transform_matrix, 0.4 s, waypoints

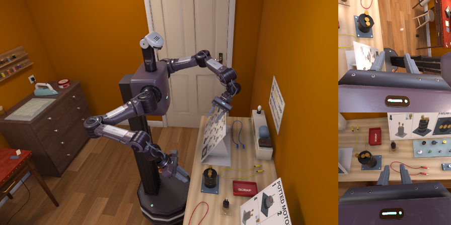R 299 -522 250, 67 0 -74, 0 -100 0, 26. L 423 -162 335, -55 -41 -73, -84 23 50, 48. Base. Camera 433 -1193 1095, -20 80 -56, 98 17 -11
right matrix: 0.745 0.004 0.667 0.299 0.003 -1.000 0.002 -0.522 0.667 0.001 -0.745 0.250; gripper: 0.026
left matrix: 0.037 -0.837 -0.546 0.423 -0.885 0.226 -0.406 -0.162 0.463 0.499 -0.733 0.335; gripper: 0.048
base: 0.000 0.000 0.000

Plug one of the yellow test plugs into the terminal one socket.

right matrix: 0.744 0.003 0.669 0.297 0.003 -1.000 0.001 -0.523 0.669 0.001 -0.744 0.250
left matrix: 0.036 -0.837 -0.546 0.420 -0.885 0.226 -0.406 -0.163 0.463 0.499 -0.733 0.336
base: 0.077 0.075 0.143
